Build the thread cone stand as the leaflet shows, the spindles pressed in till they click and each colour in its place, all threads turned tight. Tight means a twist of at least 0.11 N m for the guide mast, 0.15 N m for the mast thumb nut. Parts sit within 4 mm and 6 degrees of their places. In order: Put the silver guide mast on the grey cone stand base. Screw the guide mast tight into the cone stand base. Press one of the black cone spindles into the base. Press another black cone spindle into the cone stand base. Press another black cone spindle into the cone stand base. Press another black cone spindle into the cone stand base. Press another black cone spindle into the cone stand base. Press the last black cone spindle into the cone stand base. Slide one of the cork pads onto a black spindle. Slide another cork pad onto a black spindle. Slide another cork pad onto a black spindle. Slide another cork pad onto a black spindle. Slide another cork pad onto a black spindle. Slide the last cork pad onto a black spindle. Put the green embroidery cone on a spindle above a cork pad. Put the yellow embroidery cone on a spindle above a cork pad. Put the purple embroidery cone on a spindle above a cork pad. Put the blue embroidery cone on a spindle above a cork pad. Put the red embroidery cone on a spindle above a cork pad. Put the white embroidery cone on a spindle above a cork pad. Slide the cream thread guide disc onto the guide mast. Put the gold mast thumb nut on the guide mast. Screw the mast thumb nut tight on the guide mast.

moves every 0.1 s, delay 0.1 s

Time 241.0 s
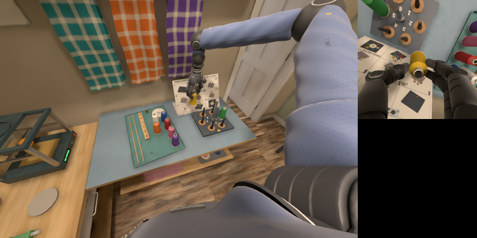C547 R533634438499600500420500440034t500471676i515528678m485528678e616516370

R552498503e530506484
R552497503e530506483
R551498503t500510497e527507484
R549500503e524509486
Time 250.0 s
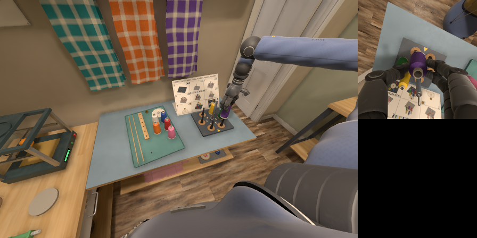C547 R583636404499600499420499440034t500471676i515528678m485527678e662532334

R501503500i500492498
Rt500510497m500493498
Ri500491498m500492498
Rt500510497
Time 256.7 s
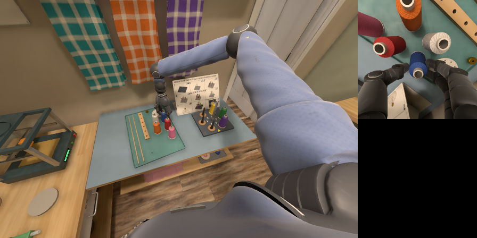C547 R469667421500600500416500555036t500470676i515528678m485529678e563535390

R500496499t500519493i500484495m500486495
R504486499t500517494i500486496m500487496
R510475500500499500500i500485496
R525471503500497500500t500516495
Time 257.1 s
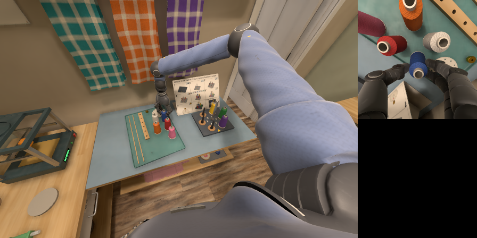C547 R472661421499600500416499554034t500471676i515527678m485528677e566532389

R540473505500495500500e534484493
R548477506500494500500i500486496e539485491
R550478507500494500500e541486489
R549479507499493499500t500514495i500487496m500489497e541489488
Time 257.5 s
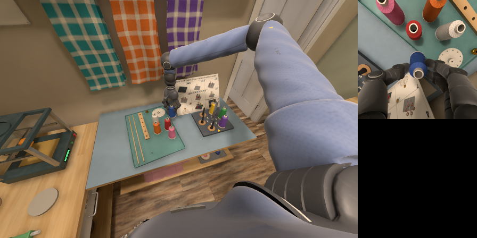C547 R490653424499600501412499547034t500471676i515527678m485528677e584524385

R549479507499493499500t500514496e539490487
R549480507500494499500e538490486
R549480506500494499500e537491485
R549479506500493499500e536493484
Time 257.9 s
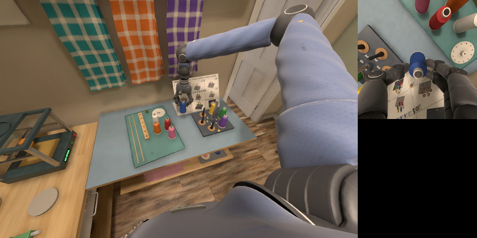C547 R512645427499600500407499538034t500471676i515527678m485528677e602520378

R549479507500493500500e534493483
R549480507499494500500t500513496i500488497m500490498e533493482
R549480507500494499500e532495482
R550484506500494499500e531498482
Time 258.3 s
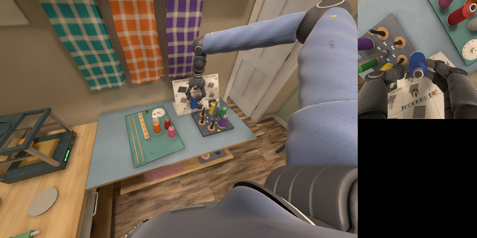C547 R534636431499600500404499528034t500471676i515527678m485528678e618516369

R548489506500494499500i500489497e528499483
R537500505
R521509502500499499500t500512496m500491497
R508508500t500511497i500490497
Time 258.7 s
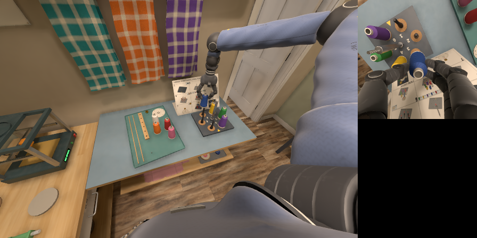C547 R550636433499600500403499523035t500471676i515527678m485528678e627517364

hold
Rm500492498
hold
hold
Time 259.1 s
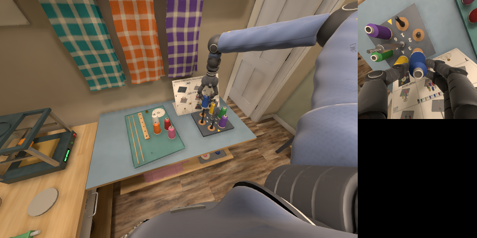C547 R551637433500600500403500523035t500470676i515527678m485528678e627518364

R500498499
R499508499
R498526498
R498539497e494519509
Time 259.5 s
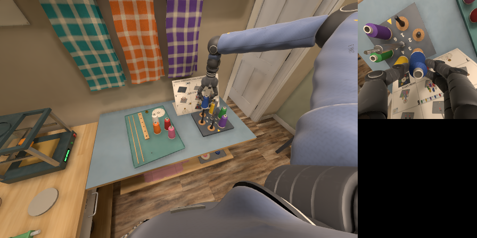C547 R550645433500600500403500523035t500470676i515527678m485528678e627520365

R499544499e494521509
R499538499e495521508
R499528498e498517505
R499515498t500506499i500495499m500496499e499511503
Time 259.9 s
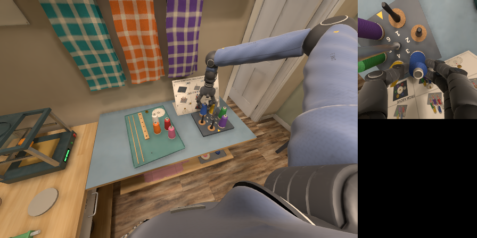C547 R550660433500600499403500523035t500470676i515527678m485528678e624528368

Rt500501500i500499500m500499500e498504502
R499499498t500499500i500502500m500502500
Rt500498500i500503500m500503500
Rt500497500i500503500m500503500
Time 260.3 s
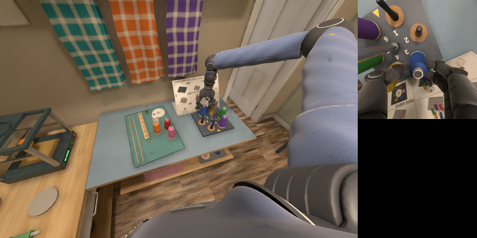C547 R550662433500600500403500523039t500468677i515529678m485530678e624528368

hold
Ri500502500
Ri500502500m500501500
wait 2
R498481498
R495463497
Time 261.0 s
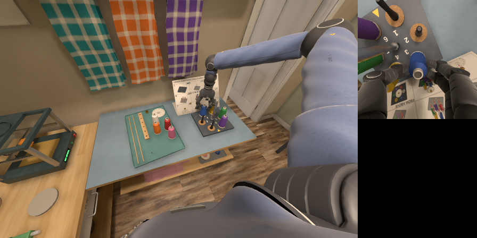C547 R550661433500600500403500523044t500466677i515533678m485533678e625527368

R486454493
R476457488t500496500i500504500m500504500e491481501
R464468483e482484507
R455481481499501500500e477490511
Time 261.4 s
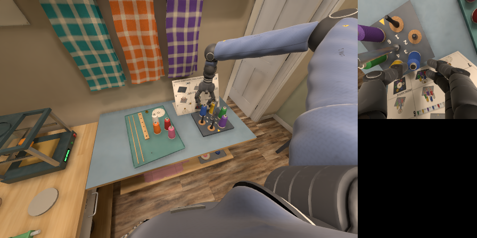C547 R543643430500600501403499523048t500464677i515534679m485534678e622519367

R451494478499502500500e474497514
R451501478500502500500e470500516
R452505478500502500500e470502516
R452506478500502500500e469504516
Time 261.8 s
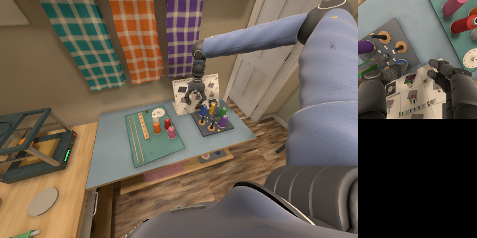C547 R520642420500600500403500526052t500462677i515536679m485536678e610517374

R452507477500502500500e467506516
R451508477e464507516
R451508478500502501500e463508515
R451508478e463509514
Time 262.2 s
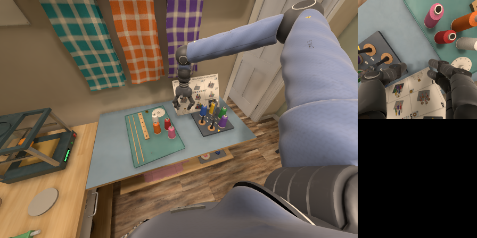C547 R501646412501600500404501528052t500462677i515536679m485536678e594519381

R452508478500502501500e461509513
R455510478e462508511
R465513483500501501500
R476514489
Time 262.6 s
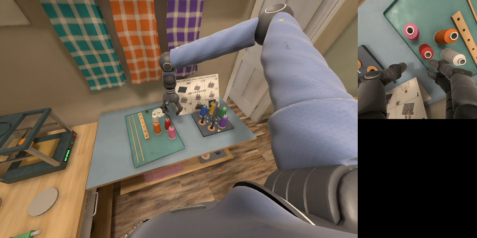C547 R482650403500600500405500531052t500462677i515537679m485536678e578521386

R488509494
hold
R500498498500500500500
hold
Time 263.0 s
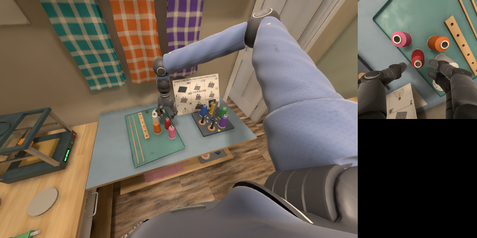C547 R477654401500600500405500531052t500462677i515537679m485536678e575523386

R499501499
R499515499
R499529498
R500531498e495519504
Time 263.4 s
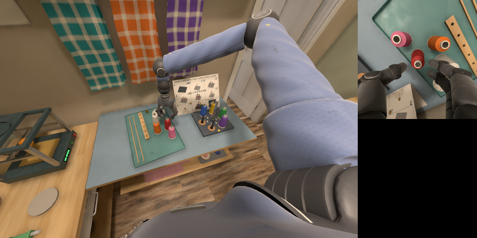C547 R477658401500600500405500531052t500462677i515537679m485536678e574528388

R500522499
R499510499
R500502498
hold
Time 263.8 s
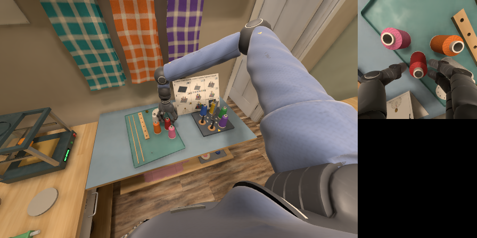C547 R477667401500600500405500531052t500462677i515537679m485536678e573531388

Rt500505500i500495500m500496500
R499499499i500494500m500495500
Rt500505500i500494500m500495500
Rt500506500i500494500m500495500
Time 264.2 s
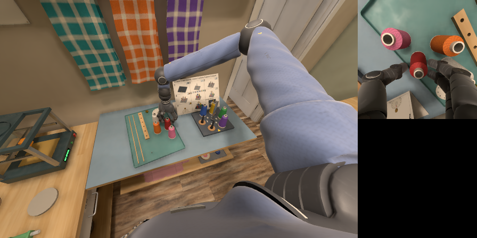C547 R477667401500600500405500531043t500466677i515532679m485533678e573531388

Rm500495500
Rt500506498i500495498m500496499
Rt500510496i500491497m500493498
Rt500509497
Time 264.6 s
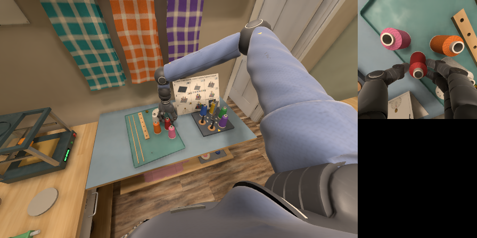C547 R477667401500600500405500531035t500471676i515529678m485529678e573531388

R500495499t500509497i500491498m500493498
R502480499t500509498
R507464498m500492498
R520458497t500510497i500490497e527476491
